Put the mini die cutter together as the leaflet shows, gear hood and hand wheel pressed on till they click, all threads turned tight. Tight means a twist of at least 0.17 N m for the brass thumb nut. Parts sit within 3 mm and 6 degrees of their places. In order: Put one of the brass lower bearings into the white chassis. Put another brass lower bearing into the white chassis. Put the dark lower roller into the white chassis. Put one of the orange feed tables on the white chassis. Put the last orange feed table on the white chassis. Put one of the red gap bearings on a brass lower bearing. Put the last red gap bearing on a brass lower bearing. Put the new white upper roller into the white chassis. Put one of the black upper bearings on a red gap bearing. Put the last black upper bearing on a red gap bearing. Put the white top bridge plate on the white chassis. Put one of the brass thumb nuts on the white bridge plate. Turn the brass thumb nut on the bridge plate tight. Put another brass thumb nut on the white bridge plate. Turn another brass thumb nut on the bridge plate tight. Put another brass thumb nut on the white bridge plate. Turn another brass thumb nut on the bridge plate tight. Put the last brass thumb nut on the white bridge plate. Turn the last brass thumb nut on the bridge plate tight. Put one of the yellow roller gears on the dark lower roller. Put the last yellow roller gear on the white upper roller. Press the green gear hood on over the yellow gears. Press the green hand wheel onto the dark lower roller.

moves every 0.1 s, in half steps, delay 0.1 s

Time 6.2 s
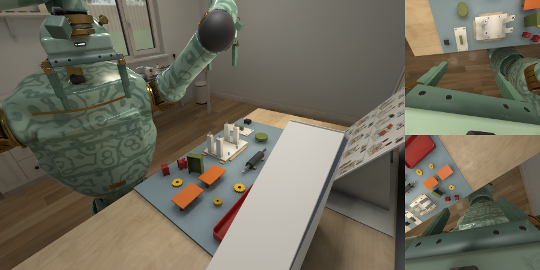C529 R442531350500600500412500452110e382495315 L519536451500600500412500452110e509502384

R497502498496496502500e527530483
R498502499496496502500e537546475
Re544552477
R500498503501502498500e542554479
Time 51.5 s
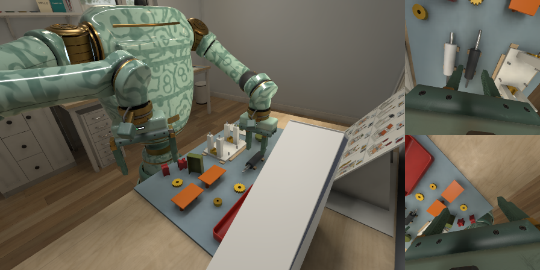C529 R463572343501600500405501470110e397514315 L540597389500600501426499567042e549554459

hold
hold
L500514500
L500530500
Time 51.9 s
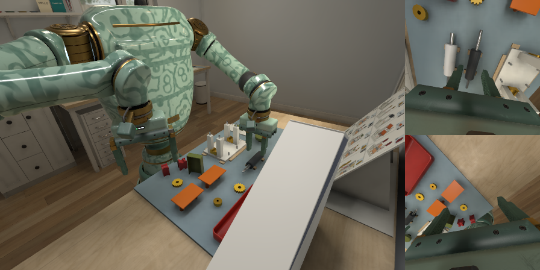C529 R463572343501600500405501470110e397514315 L540597388500600501426500567042e548555459

L499536502497500500500
L499534502
L500532503
L500528500
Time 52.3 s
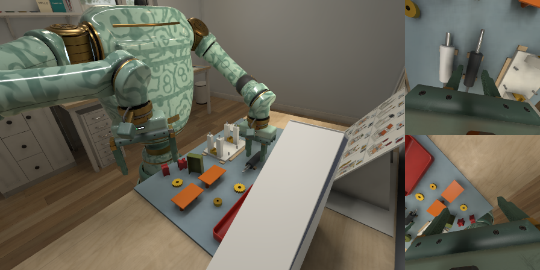C529 R463572343501600500405501470110e397514315 L540605388500600500426500567042e546558460

L500516500
hold
hold
L499500502500500500460
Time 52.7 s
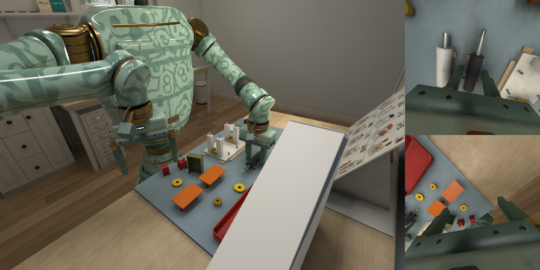C529 R463572343501600500405501470110e397514315 L540608388500600499426500567042e544560461

L500500500500500500460
L500500500500500500472
hold
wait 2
L499476502
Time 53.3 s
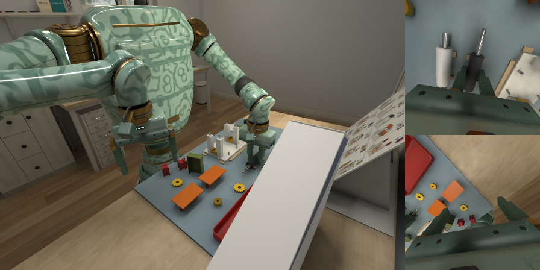C529 R463572343501600500405501470110e397514315 L540608388500600499426500567027e544560461

L497452505
L485430514
L469420527
L455420539
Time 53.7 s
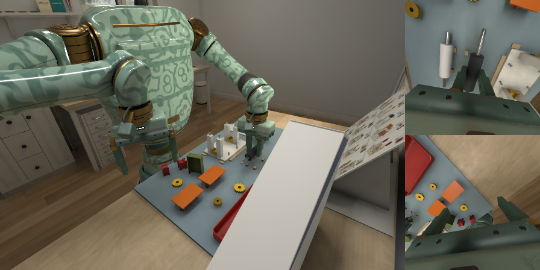C529 R463572343501600500405501470110e397514315 L538598390500600499426500567027e548556461

L446424548
L444428551e535454513
L445432549500500503500e531454508
L450450543
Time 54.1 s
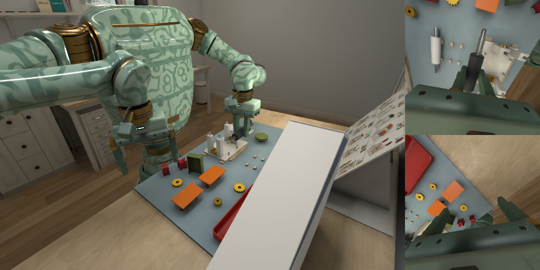C529 R463572343501600500405501470110e397514315 L527583400500600499426501567027e556547464

L459470537
L464484533
L465494532
L466510530
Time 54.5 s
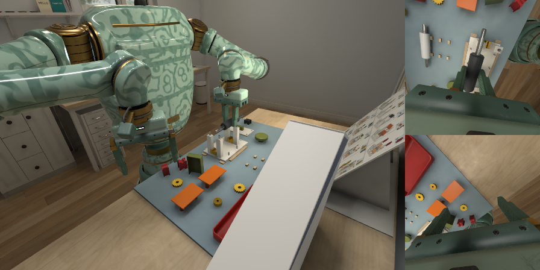C529 R463572343501600500405501470110e397514315 L519578408499600499426500567027e559541466

L470524525
L481534516e483538517
L493534507e480540518
L499522502e486524512
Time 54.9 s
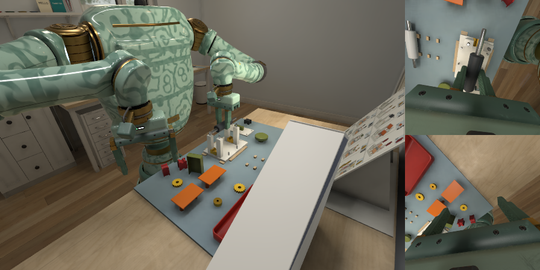C529 R463572343501600500405501470110e397514315 L514584412499600500426499567027e558545468

L500506500e497506505
L500498500e502500501
Le503498500
hold
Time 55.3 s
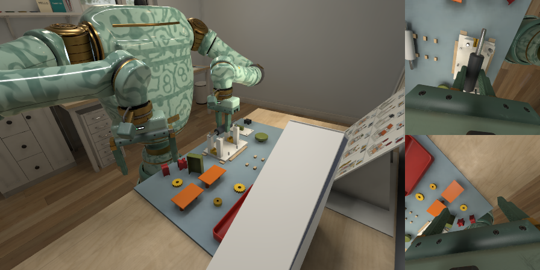C529 R463572343501600500405501470110e397514315 L514586412499600500426500567027e556549469

hold
L499516502
L499536502501500498500
L499548502
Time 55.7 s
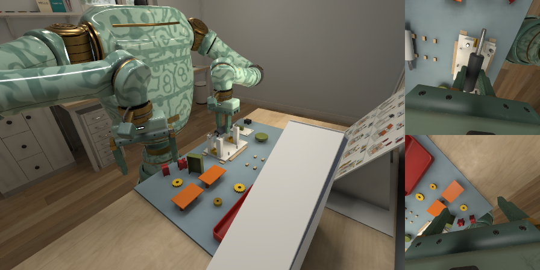C529 R463572343501600500405501470110e397514315 L514589412499600500426499567027e555550470

L499546502501500498500
L499536502
L497524500
L499518502
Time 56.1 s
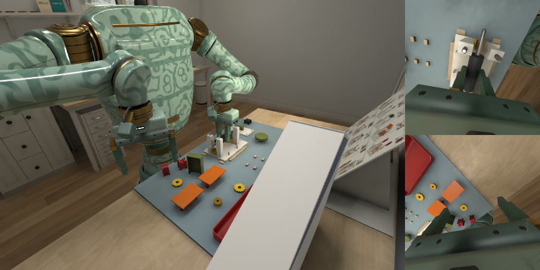C529 R463572343501600500405501470110e397514315 L514598412500600501426500567027e550556473

L499516502e485518507
L499518502
L499518502
L500510500
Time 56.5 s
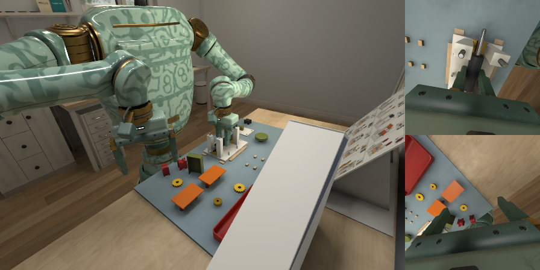C529 R463572343501600500405501470110e397514315 L514602412500600500426500567027e547560475

hold
hold
R487502481500482500500 L499500502502500501510
R473506456500464500500 L499496502
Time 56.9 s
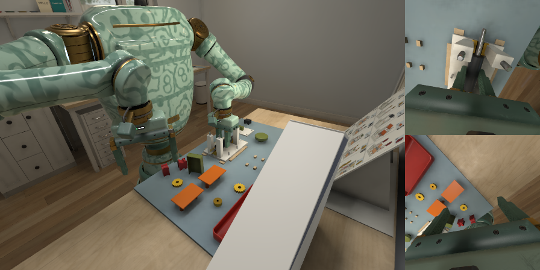C529 R463572343501600500405501469110e397514315 L514603412500600500426500567028e547561475

R458510435500448500500 L500474500
R454512427499442502500 L500450497
R459510434499448502500 L499428492498492499500
R471506452500460500500 L494416484500484500508
